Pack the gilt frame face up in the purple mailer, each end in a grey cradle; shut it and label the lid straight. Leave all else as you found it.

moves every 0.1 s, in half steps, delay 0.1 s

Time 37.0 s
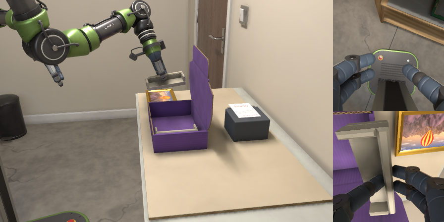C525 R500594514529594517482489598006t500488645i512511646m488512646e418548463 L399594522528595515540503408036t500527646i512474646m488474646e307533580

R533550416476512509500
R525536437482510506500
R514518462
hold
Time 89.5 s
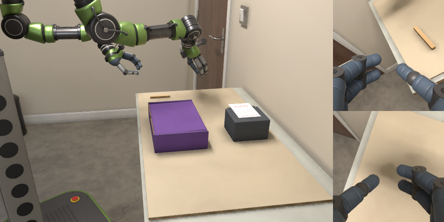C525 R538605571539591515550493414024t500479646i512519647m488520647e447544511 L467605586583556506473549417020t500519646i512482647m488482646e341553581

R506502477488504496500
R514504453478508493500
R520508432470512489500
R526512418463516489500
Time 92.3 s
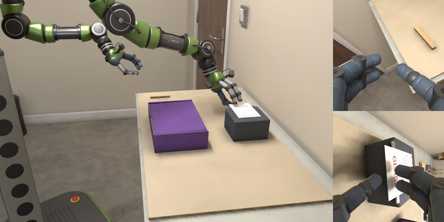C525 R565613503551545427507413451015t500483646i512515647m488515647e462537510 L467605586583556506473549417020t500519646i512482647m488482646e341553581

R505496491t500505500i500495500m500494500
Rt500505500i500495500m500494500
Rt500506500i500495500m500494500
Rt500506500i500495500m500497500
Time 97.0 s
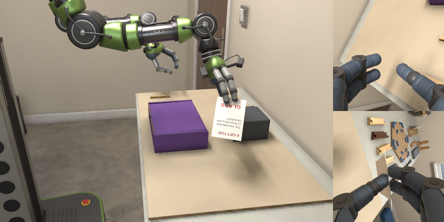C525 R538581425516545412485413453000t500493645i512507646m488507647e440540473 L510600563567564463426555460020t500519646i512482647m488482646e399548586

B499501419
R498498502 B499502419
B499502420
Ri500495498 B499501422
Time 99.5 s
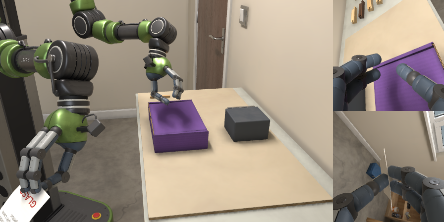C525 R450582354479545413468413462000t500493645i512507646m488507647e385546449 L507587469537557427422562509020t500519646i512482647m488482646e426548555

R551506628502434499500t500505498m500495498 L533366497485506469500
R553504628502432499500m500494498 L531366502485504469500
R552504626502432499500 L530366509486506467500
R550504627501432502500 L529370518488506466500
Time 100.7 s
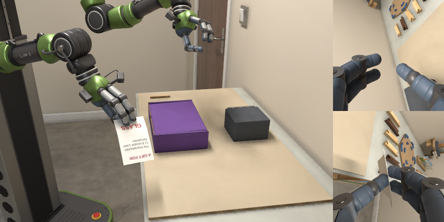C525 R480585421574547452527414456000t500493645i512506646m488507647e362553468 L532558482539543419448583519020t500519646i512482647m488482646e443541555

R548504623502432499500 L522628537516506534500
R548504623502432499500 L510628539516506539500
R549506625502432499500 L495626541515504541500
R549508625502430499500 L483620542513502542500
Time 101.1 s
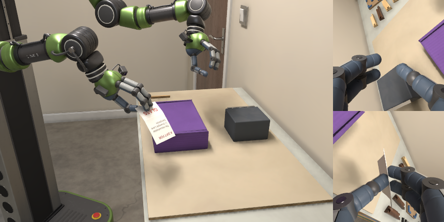C525 R489586443587548485542414470000t500493645i512506646m488507647e365552467 L536581489525557422433568528020t500519646i512482647m488482646e453535554

R549508625502430499500 L474604537512502539500
R549510625503430501500 L472580531508502531500
R547512624503432501500 L478548520506500519500
R545514620503434501500 L487520510504500509500
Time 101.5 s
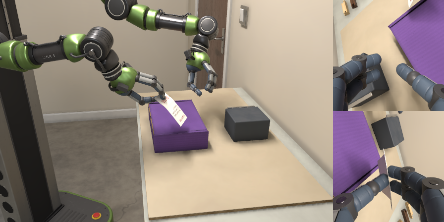C525 R498588466585548522551415489000t500493645i512506646m488507647e376551466 L532599495510565425420550533020t500519646i512482647m488482646e460530554

R537514601503442501500
R528512579503454501500
R515506548501472502500i500492496
Rt500503499i500494497m500496498
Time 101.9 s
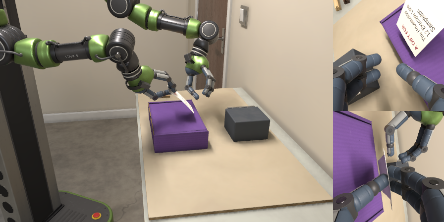C525 R505591484573548549552415505000t500493645i512506646m488507647e388548466 L532600496509567426419548533020t500519646i512482647m488482646e461529554

hold
hold
hold
hold
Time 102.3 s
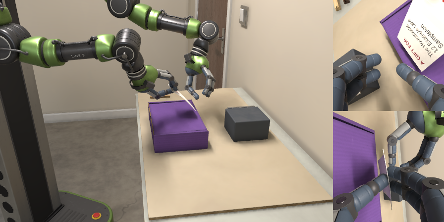C525 R505591485571548551553415507000t500493645i512506646m488507647e388548466 L532600496509567426419548533020t500519646i512482647m488482646e461529554

hold
R499500498 L497498499
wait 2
R497498499
L496498500
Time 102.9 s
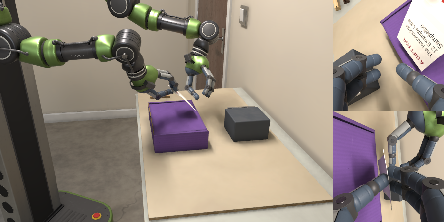C525 R505591485571548551553415506000t500493645i512506646m488507647e388547466 L532600496509567426419548533020t500519646i512482647m488482646e461529554

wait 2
R497506497504502500500 L492500492
R496516495507504501500 L484500483
R491528495509506505500 L472502468
R484538493508506510500 L465504458
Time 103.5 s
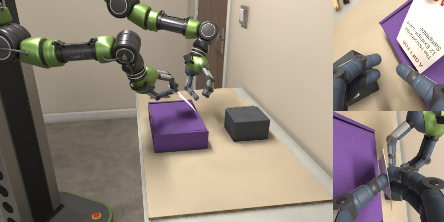C525 R505593485572547551553415503000t500493645i512506646m488507647e388548466 L530601494509567426419548533020t500519646i512482647m488482646e459530553

R478544494505504517500 L464506461
R476544495501502523500 L470508469
R477544497497500529500 L475512482
R480544498496500528500 L476522490
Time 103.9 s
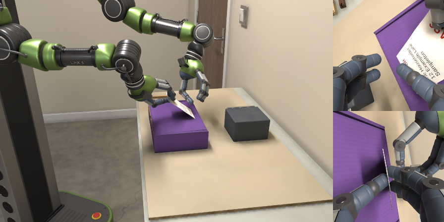C525 R502601484568553551562422500000t500493645i512506646m488507647e390547465 L525602488509567426419548533020t500519646i512482647m488482646e455533551

R485540500497500523500 L480530498
R489534500497500519500 L482532499
R491522499498500512500 L487532501
L491530499
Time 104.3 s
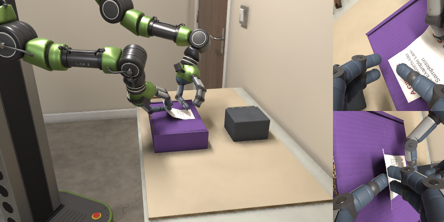C525 R500608483560563550572431501000t500493645i512506646m488507647e394545465 L522607487509567426419548533020t500519646i512482647m488482646e454533551

R496502500 L496522500
L496514500
L496510502
Ri500496498m500495498
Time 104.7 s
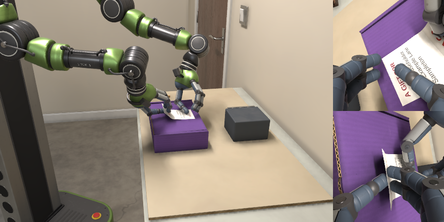C525 R499609483559564550573432501000t500493645i512505645m488508647e395545465 L521611487509566426419548533017t500516644i512482647m488482646e456532550

Lt500505502
Lt500506502
L500500500t500507503
L498492501t500508503
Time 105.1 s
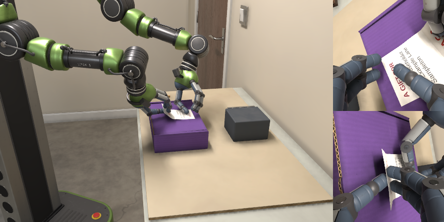C525 R499609483559564550573432502000t500493645i512505645m488508647e395545465 L521611487508566426419548533016t500515644i512482647m488482646e456532550

L496486500t500508503
L487480501
L471482503t500504501
L457488505t500499499
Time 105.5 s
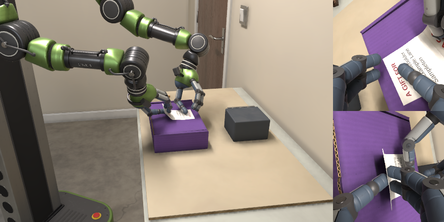C525 R500609483559564550573432501000t500493645i512506645m488507647e395545465 L521609487509567426419548533024t500523647i512482647m488482646e452535551

L448502504t500497499
L452514505t500496499
L467526503
L481532501
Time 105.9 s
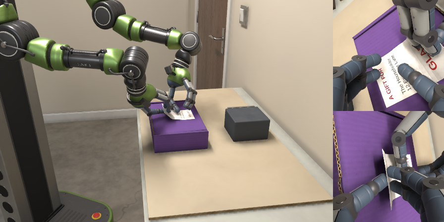C525 R499609483559564550573432501000t500493645i512506645m488507647e395545465 L513609487509567426419548533021t500520646i512482647m488482646e444540553

L492528501
Rt500506497i500495498m500495498 L496522502t500505501
Rt500507497 L500518500t500508503
Lt500511504
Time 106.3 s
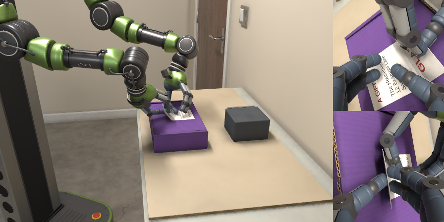C525 R499609483559564549573432501000t500492646i512505645m488506647e395545465 L511612487508566425419548533012t500511642i512482647m488482646e445540553

Rt500508497i500495498m500495498 Lt500514505
Ri500494498 Lt500515505
Rm500494498 Lt500517506
Rt500506497i500495498m500495498 Lt500518506
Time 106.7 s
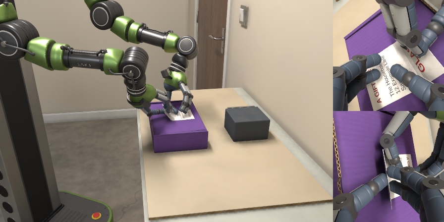C525 R499609483559564549573432501000t500492646i512505646m488506647e395545465 L512612487508566425419548533013t500512642i512482647m488482646e445540553

Rt500502499i500498499m500499499 Lt500520506
Rt500499500i500501500m500501500 Lt500521506
R500496500t500498500i500503500m500503500 Lt500522506
Rt500497500i500504500m500504500 Lt500523506
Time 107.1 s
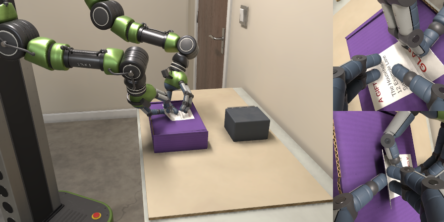C525 R499609483559564549573432501000t500490646i512506646m488507647e395545465 L512611487509566425419548533015t500514643i512482647m488482646e445540553

Rt500496500i500505500m500505500 Lt500523506
Rt500494499i500506500m500507500 Lt500524506
R498498501t500494499i500505501 Lt500525506
Ri500504501 Lt500526506
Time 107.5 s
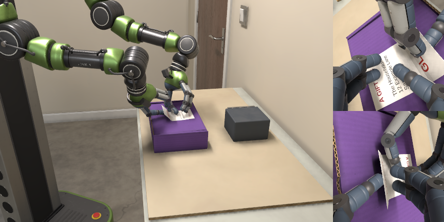C525 R500609483559564549573432501013t500483646i512512646m488514647e395545465 L512611487509566425419548533016t500515644i512482647m488482646e445540553

Rt500498499
Lt500527505
R500498500i500501500
R500496500t500501499 Lt500527505
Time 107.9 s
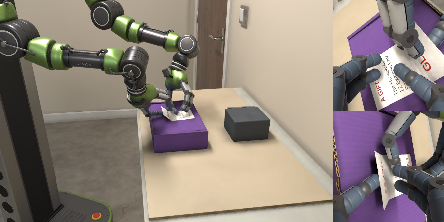C525 R500609483559564549573432502017t500481645i512514647m488515647e395545465 L513611487509566425419548533017t500516645i512482647m488482646e445540553

R502496499t500502500 Lt500528505
R502496499 Lt500529505
Rt500503500
Lt500529504
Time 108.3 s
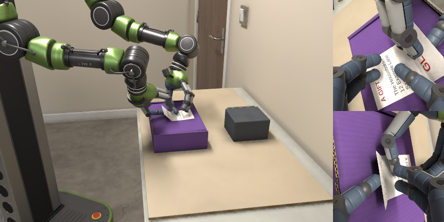C525 R500608483559564550573432502015t500483645i512515647m488515647e396545465 L513611487509566425419549533018t500517645i512482647m488482646e445540553

Lt500530504
hold
Lt500530504
Rt500501500 Lt500530504
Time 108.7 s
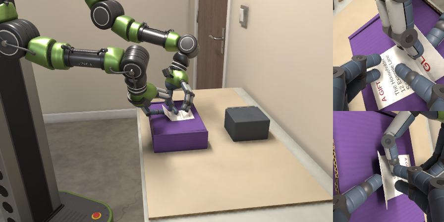C525 R500608483559564550573432502014t500484645i512515647m488515647e396545465 L513611487509566425419549533019t500518645i512482647m488482646e446540553

R497498499
R497496499 Lt500531504
R496494500
R496494500
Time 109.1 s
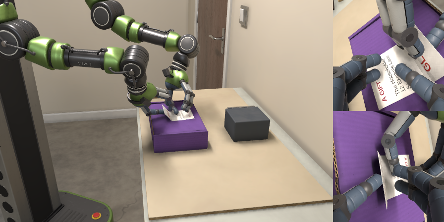C525 R500608483559564549573432501015t500483646i512515647m488515647e395545465 L513611487509566425419549533019t500518645i512482647m488482646e446540553

Rt500502499 Lt500531503
hold
Lt500532503
R497496499
Rt500503499
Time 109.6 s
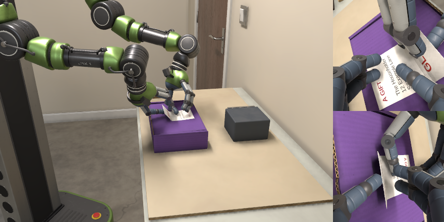C525 R500607483559564549573432501015t500483646i512515647m488515647e395545465 L513610487509566425419549533020t500519645i512482647m488482646e446540553

hold
Rt500503498
Rt500501499
R496498500t500499500
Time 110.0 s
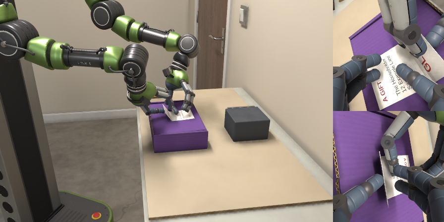C525 R499607483559564550573432502012t500486645i512515647m488515647e395545465 L513610487509566425419549533020t500519645i512482647m488482646e446540553

R493494499t500498501
R486486497
R479478496t500495501i500505500m500504500 Lt500513504i500503500m500502500
R467472494t500487500i500513500m500512500 L488520503t500501500i500503499m500503499
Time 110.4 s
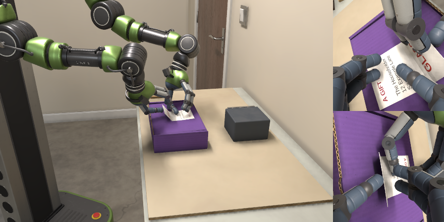C525 R498606483559564549573432501014t500484645i512515647m488515647e392546465 L513610487509566425419549533020t500519645i512482647m488482646e446540553

R461466488m500512500 L488512503t500492497i500508497m500508497
R461452473t500491500 L494488500t500488495i500512496m500512496
R466438455 L498466501t500492497i500509497m500509497
R477424438 L493454499t500495499i500505499m500505499
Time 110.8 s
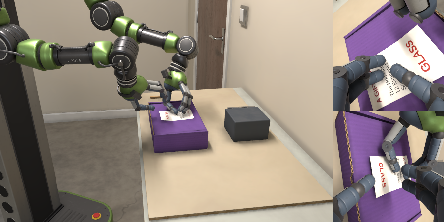C525 R492599480559564549573432501038t500472645i512527647m488527647e385549465 L512611487509567426419548533000t500508641i512491644m488491644e443541554

R486422430 L479462496t500511505i500492503m500492503
R493436440 L459476491m500491504
R496458458 L447490487i500492503
R498478479 L446504485
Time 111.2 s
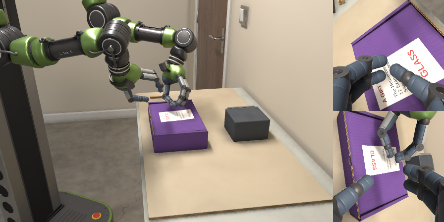C525 R490587469559564550573432501040t500471646i512528647m488528647e386548462 L508605487509567426419548533011t500515645i512487646m488486646e437544555

L453514487
L469526493
L481536497
L491536499
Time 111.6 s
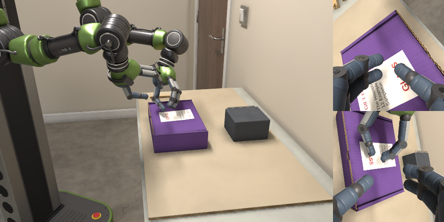C525 R490585467559564550573432501040t500471646i512528647m488528647e386548462 L501608484509567426419548533015t500517645i512485647m488485647e433546556

L496528502
L498514501
hold
hold
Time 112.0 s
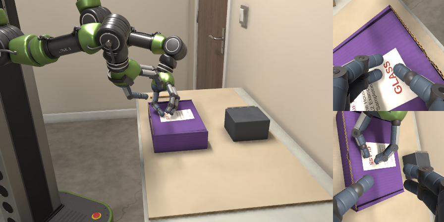C525 R489585467559564550573432501040t500471646i512528647m488528647e386548462 L500611484509566426419548533013t500514644i512485647m488485647e433546555

hold
L501498502t500504502
L501488502t500509502i500496500m500496500
L501466502t500519502i500487500m500487500
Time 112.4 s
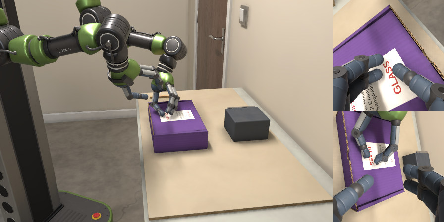C525 R490585467559564550573432501040t500471646i512528647m488528647e387548462 L500611484509567426419548533015t500516645i512484647m488484647e433546555

L498444501t500520501i500488500
L498422501t500511500
L496418500t500501499
L496434502t500496499
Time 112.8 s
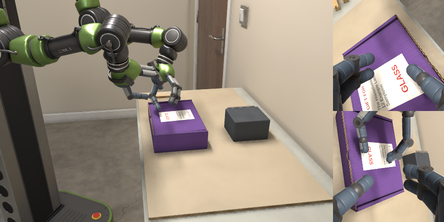C525 R490585467559564550573432501040t500471646i512528647m488528647e386548462 L501600484509567426419548533044t500533646i512472647m488472647e431547556

L498458501
hold
L500492500
hold
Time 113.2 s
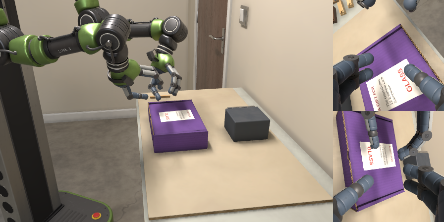C525 R490585467559564550573432501040t500471646i512528647m488528647e386548462 L501595484509567426419548533041t500530645i512472647m488472647e431547556

hold
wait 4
R497500503
hold
hold
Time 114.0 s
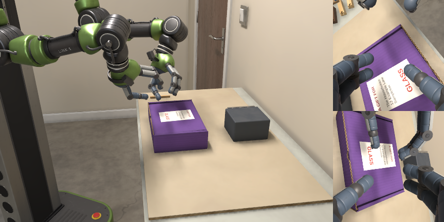C525 R490585468559564550573432501040t500471646i512528647m488528647e386548462 L501595484509567426419548533041t500530645i512472647m488472647e431547556

R498498501
hold
hold
hold
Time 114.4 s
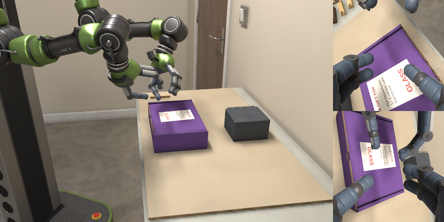C525 R490585468559564550573432501040t500471646i512528647m488528647e386548462 L501595484509567426419548533041t500530645i512472647m488472647e431547556

hold
hold
hold
hold
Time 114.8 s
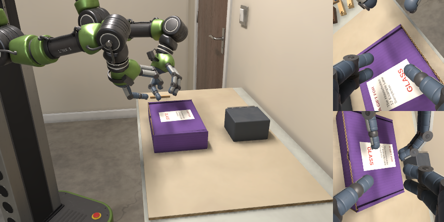C525 R490585468559564550573432501040t500471646i512528647m488528647e386548462 L501595484509567426419548533041t500530645i512472647m488472647e431547556

done
